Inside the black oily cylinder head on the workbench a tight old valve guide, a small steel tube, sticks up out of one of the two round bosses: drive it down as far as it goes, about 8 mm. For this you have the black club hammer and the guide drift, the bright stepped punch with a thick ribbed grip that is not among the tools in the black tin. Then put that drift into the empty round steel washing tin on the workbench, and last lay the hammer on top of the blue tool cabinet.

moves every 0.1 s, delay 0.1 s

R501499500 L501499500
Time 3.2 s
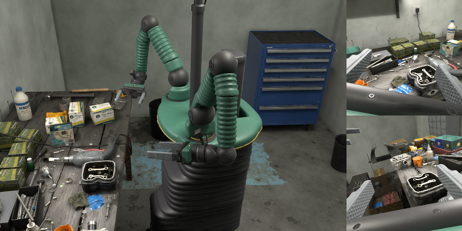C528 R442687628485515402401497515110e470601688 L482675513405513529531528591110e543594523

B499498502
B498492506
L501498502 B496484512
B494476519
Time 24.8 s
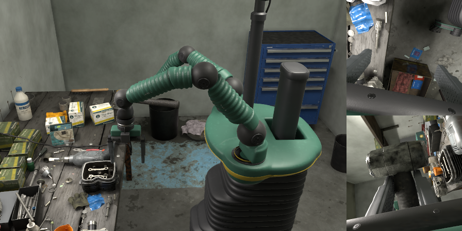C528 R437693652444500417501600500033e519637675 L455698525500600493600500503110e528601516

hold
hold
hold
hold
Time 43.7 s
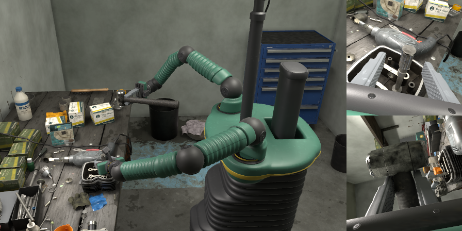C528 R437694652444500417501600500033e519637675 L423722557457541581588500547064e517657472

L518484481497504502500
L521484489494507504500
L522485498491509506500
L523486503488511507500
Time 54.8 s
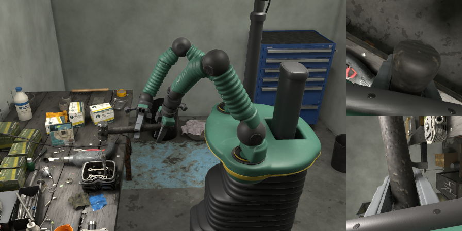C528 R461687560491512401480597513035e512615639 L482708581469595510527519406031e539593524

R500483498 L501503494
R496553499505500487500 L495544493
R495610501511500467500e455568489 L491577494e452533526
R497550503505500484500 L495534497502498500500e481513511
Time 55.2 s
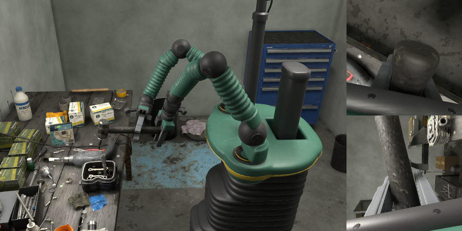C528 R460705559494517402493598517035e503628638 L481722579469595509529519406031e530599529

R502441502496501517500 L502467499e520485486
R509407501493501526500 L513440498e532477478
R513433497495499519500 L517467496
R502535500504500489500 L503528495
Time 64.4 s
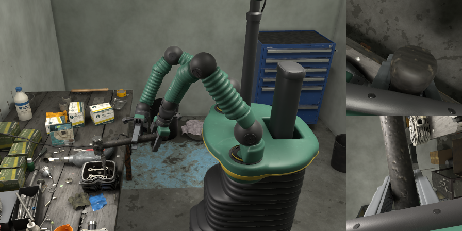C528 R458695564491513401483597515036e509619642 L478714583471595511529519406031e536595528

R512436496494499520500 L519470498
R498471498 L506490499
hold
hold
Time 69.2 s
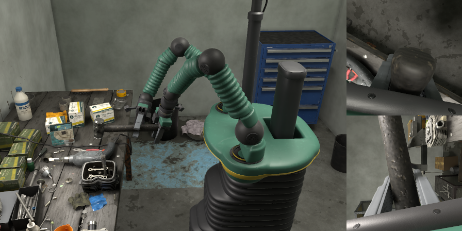C528 R463684564491510401473595513035e513614643 L482708584470595511529520406032e538593528

R487603499509500468500 L490575496
R487550502504500485500 L491538500
R496438502493500518500e521468503 L503469502e520486487
R510403501493502528500 L518439502e530478476
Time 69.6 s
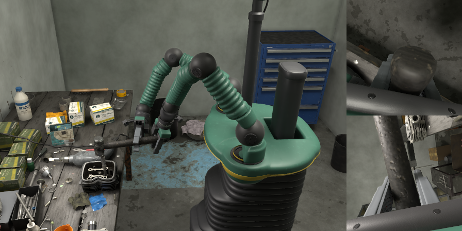C528 R457701565493515401489598516036e507623643 L477718584471595511529520406032e534596531

R515414495493500525500 L523457498
R505458496496499515500 L513481498
R492482499
L498505501
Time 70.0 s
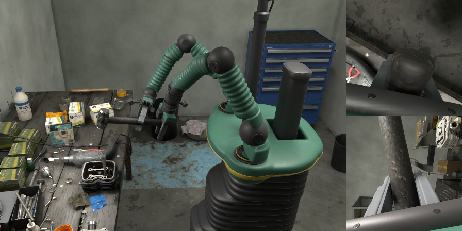C528 R462681564491509401469594511035e514613642 L482706583470595511529520406032e540593527

hold
hold
R483498494500500500500 L490505493
R460510487502500494500 L467511486
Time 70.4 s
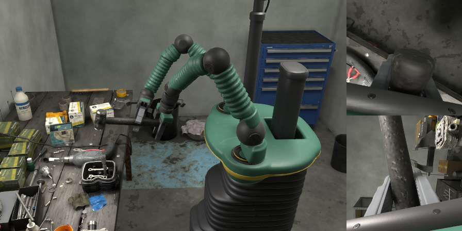C528 R459682564491509401471595511035e513614642 L479706583470595510529519406032e538594527

R445519484503500491500 L452515483
R444520483503501491500 L449516483
R449517484503501492500 L452514484
R456513486502501493500 L459511485e471526492
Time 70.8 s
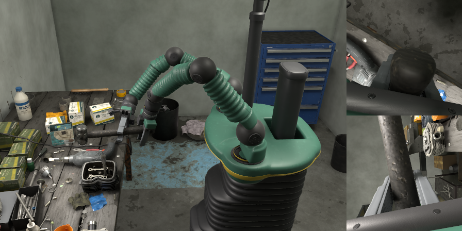C528 R437694557495516401490598517035e501631635 L458712576471595511530519407032e525602524

R473504491501502498500 L476507490e480518494
L493504496
R499489500
R502489501499500504500
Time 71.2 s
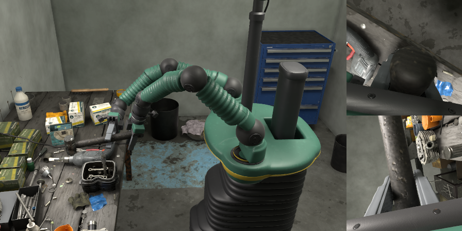C528 R430698554494518402495598518035e498638632 L450713574470595511530520407032e521606522

hold
hold
hold
R520481506498500509500 L524498506
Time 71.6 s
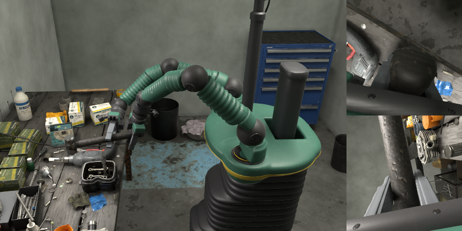C528 R430698555494518402495598518035e498638632 L450713574470595511530520407031e521606522

R541471512496500514500 L545494513
R553463516495500517500 L559491517
R554464517496499516500 L560492517
R551467516496498516500e524468514 L557494516e526483510
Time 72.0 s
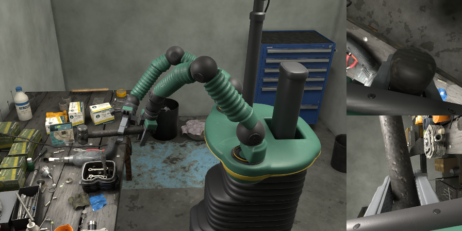C528 R449688560490512401479597514035e507621640 L469709580469594511529520406032e532597526

R544483514e517480510 L551504513e520489511
R524552508504499486500e485524503 L528545507e488510523
R505607503509500467500e460564493 L506577500e465529536
R498549500504500485500 L500535499e485513516
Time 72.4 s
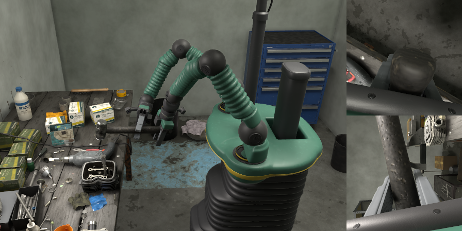C528 R461707564494517402494598517035e503629642 L481723583470595510530520407032e530600535

R499441500496501519500 L504468500
R507408500495501527500 L513440500
R512430496495499520500 L517466498
R502530498503499491500 L505528497
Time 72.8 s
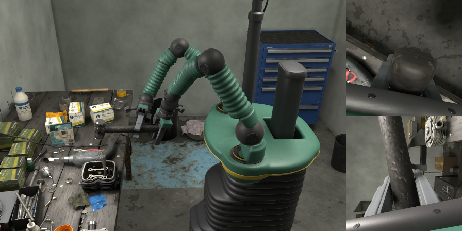C528 R462686564491510401473595512035e512615643 L482710584470595511529520406032e538594529

R490603500509500468500 L492574497e461531533
R490551502504500485500 L492537500e484514515
R497440502494500518500 L503468502e519485487
R510405501493501527500 L516438500
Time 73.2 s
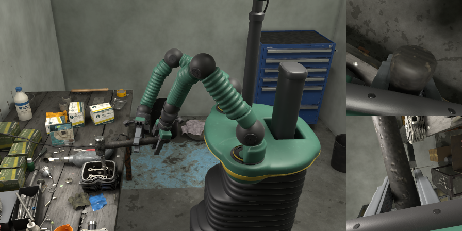C528 R458702565492514401486598515036e507624643 L478719584470595511529520406032e534597532

R514432495495500519500 L520466497
R502531497505500490500 L506529496
R488604500511500467500 L491574496
R488549503505500484500e482528494 L491537498e483514515
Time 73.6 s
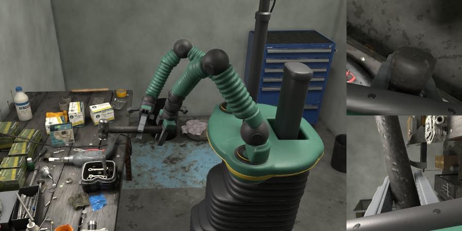C528 R461707563494517402493598518035e504629642 L481723583470595511530520407032e530599535

R497440503495500517500e521465502 L503469501e518486485
R510405501494501527500e533446504 L516439500
R514429496496500519500e522467500 L520466497
R502531498505500490500e485521496 L505528495
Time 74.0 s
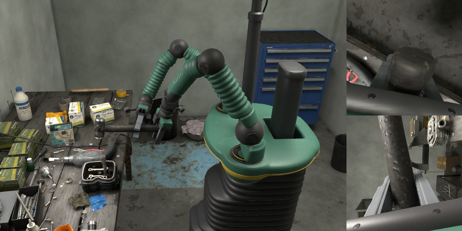C528 R463685564491508401472595510035e512616644 L482709584469595511528519406032e538594529

R489605501511501467500e460563490 L491575496
R488555502505500484500 L491538498
R497440503495500518500 L503469501
R510405502494501527500 L516439500
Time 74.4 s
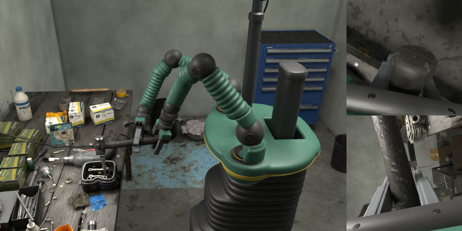C528 R457703565492514401488598515036e507624643 L478719585470595511528520406032e534596533

R515427496495500521500 L521466496
R502531498504500491500 L505529495
R488604501510500468500 L490576495e458533531
R488555503505500484500 L490539498e481515514
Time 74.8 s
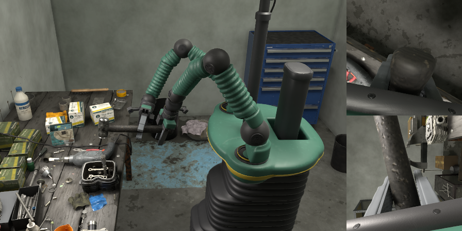C528 R461707563494518402493598518035e504629642 L481723583469595510529520406032e530600535

R497440502495500517500 L503470501e518485486
R511404501494501527500 L517439500e530476477
R515427496495499521500 L521466496
R502531498504500491500 L506529495
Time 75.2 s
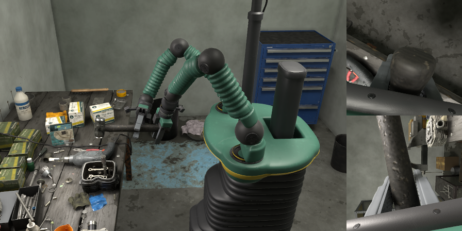C528 R463686564491510401472595512034e512615644 L482709584469594510527519406032e538593530

R488605501510500467500e458566489 L490576495
R487552503504500484500e480531494 L490539498
R497441503494500517500 L503469500
R510404501494501527500 L517439500
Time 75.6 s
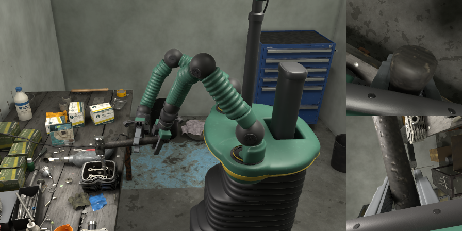C528 R457702565492514401488598515036e507624643 L477719584471595511528519406032e534596533

R515429496496499521500 L521467496
R502534498504500491500 L506529495e480514512
R488605501509500467500 L490576495e458532531
R487551504505500484500 L490539499e483514515
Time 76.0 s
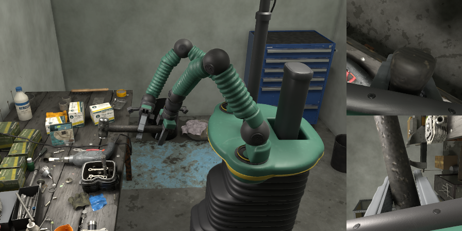C528 R462707563494518402494598518035e504629642 L481723583469595510529520406032e530600535

R497439502495500518500 L503469501e520485487
R511404500493501528500 L517439499e531476476
R515416496494499525500 L522458496e520486488
R505458499497500514500 L512482496
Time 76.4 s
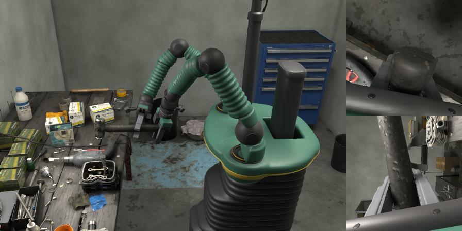C528 R463684564491509401471595511035e513615644 L483708584469595510527519406032e539593529

R492484501
R489496503499500502500
R495493503
hold
